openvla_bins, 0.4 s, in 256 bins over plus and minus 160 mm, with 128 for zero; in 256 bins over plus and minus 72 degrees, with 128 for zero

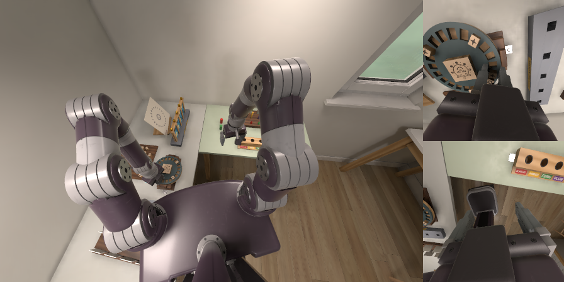R 106 -2 743, 0 52 86, 97 -20 12, 94. L -281 210 766, 0 51 86, -47 76 -45, 26. Base. Camera 1644, 0 -52 -86

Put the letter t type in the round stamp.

128 128 128 128 128 128 255 128 123 121 128 128 128 68 128 128 128
